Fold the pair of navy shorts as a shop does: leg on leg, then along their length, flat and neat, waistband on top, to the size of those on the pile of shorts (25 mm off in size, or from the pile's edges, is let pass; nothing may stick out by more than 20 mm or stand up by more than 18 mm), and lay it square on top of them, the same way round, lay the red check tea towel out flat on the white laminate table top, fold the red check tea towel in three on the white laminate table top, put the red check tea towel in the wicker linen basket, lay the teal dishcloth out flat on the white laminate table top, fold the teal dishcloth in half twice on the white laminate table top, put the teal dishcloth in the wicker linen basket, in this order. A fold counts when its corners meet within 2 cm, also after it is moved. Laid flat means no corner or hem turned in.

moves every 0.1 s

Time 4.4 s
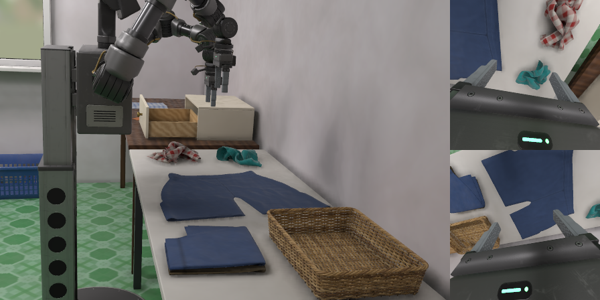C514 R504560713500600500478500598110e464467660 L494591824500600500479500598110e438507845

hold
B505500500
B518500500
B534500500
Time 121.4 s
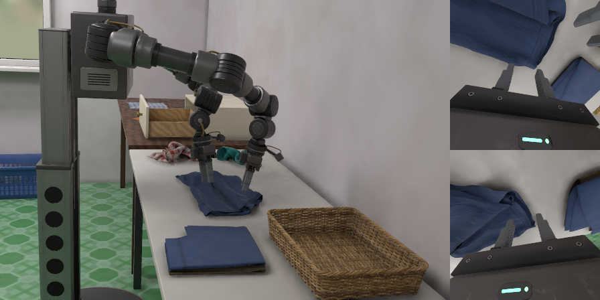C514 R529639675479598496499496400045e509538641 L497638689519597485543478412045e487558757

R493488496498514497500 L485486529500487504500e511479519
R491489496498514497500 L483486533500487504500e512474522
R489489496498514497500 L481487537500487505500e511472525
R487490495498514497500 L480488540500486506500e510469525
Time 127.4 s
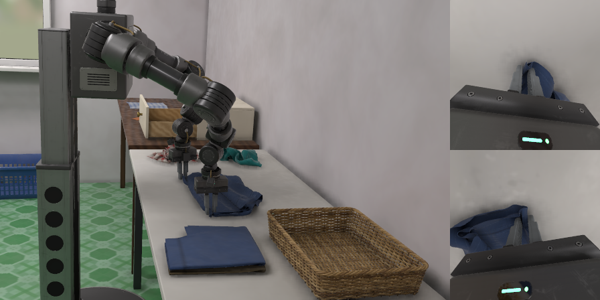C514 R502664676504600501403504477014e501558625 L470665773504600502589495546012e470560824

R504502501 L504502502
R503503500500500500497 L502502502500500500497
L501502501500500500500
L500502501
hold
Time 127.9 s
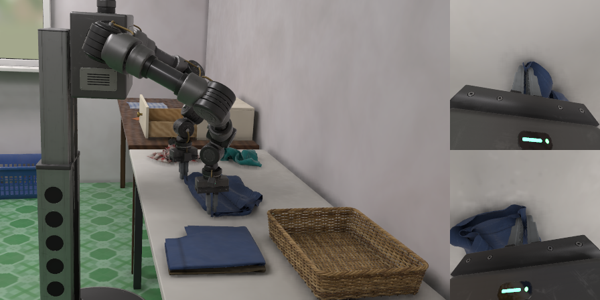C514 R503664676505600501403505476010e501558625 L471665773504600502589496546006e470560824

R501503499500501500497
hold
hold
R501500499499500501500 L501497501
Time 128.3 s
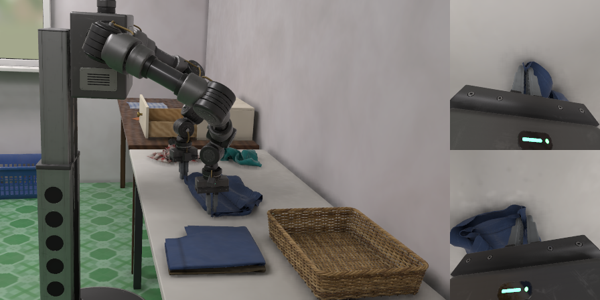C514 R503664676505600501403505477009e501558625 L471664773504600502589496546006e470560824

R501498499 L501493502500501501500
R501496500 L501489502500502501504
R500493500500500501500 L501486502
R500491500 L501484502500501501500
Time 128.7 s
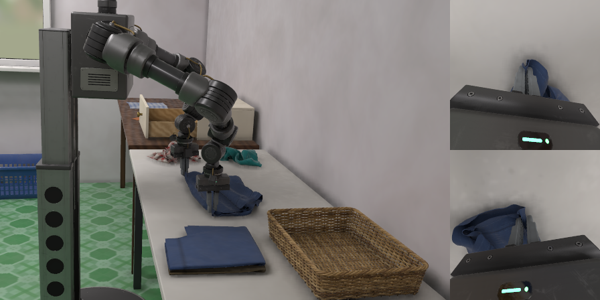C514 R503662676503600501403503477009e501557625 L471660774503600502590496544004e471557826

R500491500500501501500 L502483502499502501504e504485504
R501490500 L503482503499502501500
R502490500 L503481503500502501500
R502489501500500501500 L503480503500503501500
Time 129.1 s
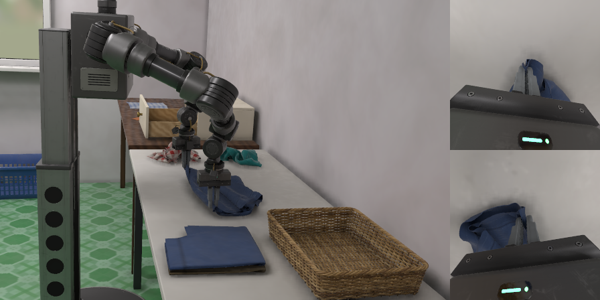C514 R504658676502600501402503478009e502555624 L473652775502600501591498541004e473551828

R501488500499500502500 L504479503500503501500
R502486500e504489502 L505478503499502502500
R503486501500501501500e504488501 L506477503499502501500
R503486501e504488500 L507475503500503501500
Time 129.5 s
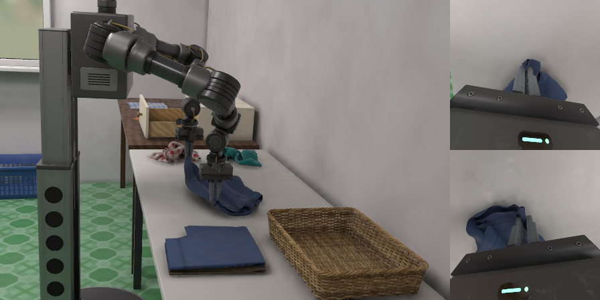C514 R505652676500600500402500479009e503550625 L475642777500600499592500538004e473543830

R504485501 L507474504
R506484501 L509474504500502500500
R508482502 L510473504500503500500
R509482502 L512472505500503500500
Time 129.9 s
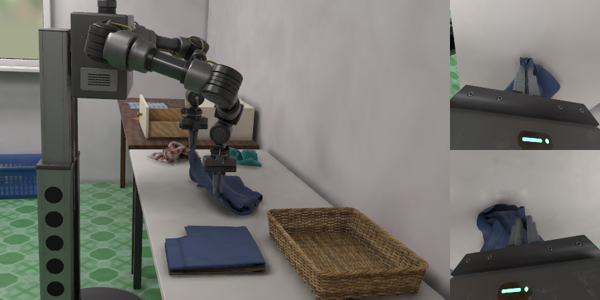C514 R507646677500600500402500479009e505545624 L478632778500600500594500535004e474534832

R510482502 L513471506500502500500e500474503
R511481502 L514471505500502500500e500474502
R512480503e502491500 L515471505501503500500e500474502
R513480503e504485504 L516471505501503500500
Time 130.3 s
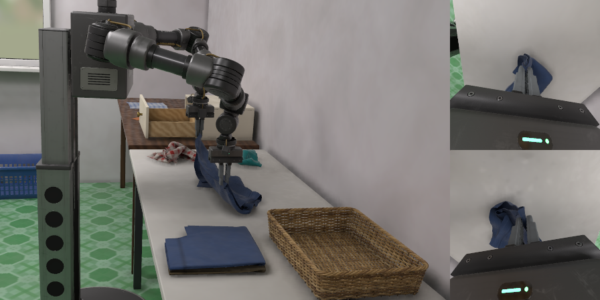C514 R512637678500600500402500479009e506540624 L485618781500600500595500531004e474523833

R513481503 L516470505500503500500
R514479503 L516470506
R513479503 L515471506500502500500
R513479503 L515471505501503500500e498474500
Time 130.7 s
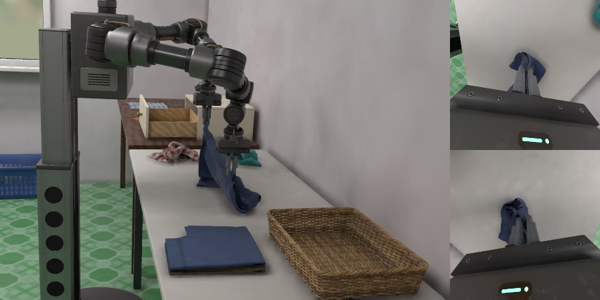C514 R518628679500600500402500479009e508533626 L492605783500600500596500527004e472514835

R513479503 L515471504501503500500e499469496
R511480502 L514473503e498472497
R511479502 L513473504500501501500e497477497
R511480502 L513474504e497479497
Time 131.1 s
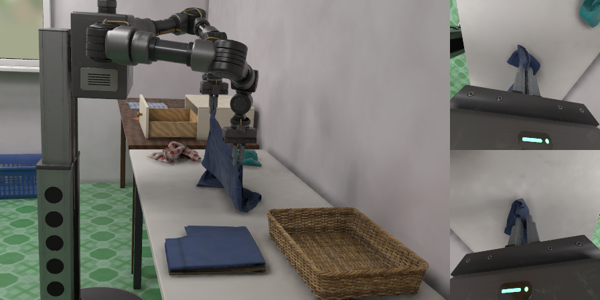C514 R523619680500600501402500479009e508526627 L498594784500600500597501525004e471502834

R511480502e501480505 L512475504e497477495
R511480502e501476507 L512475504e496475495
R510480502e501479506 L512476503e496478495
R509480501 L512477503e497483496
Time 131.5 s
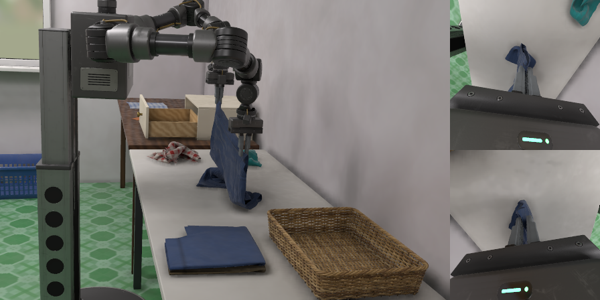C514 R528611681500600500402500479009e509518629 L503583785499600500597501525003e470493832

R509481501 L511478503e497486497
R510482502e499481506 L510479503
R510482502e499479508 L510479503
R509481502e499481506 L510480503e498483493
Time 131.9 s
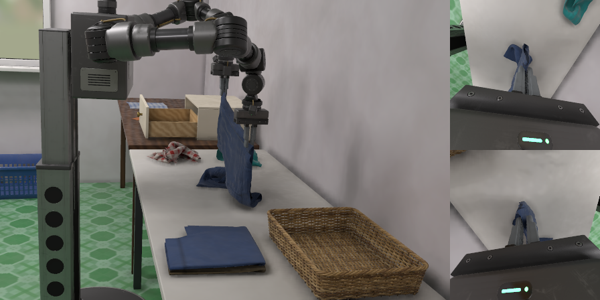C514 R531604682500600500402500479009e509510631 L508576786499600500597501525003e469487830

R508483501 L509481503e497479491
R507485500 L508483502e496483493
R508484500 L508483502
R507486501 L508485502
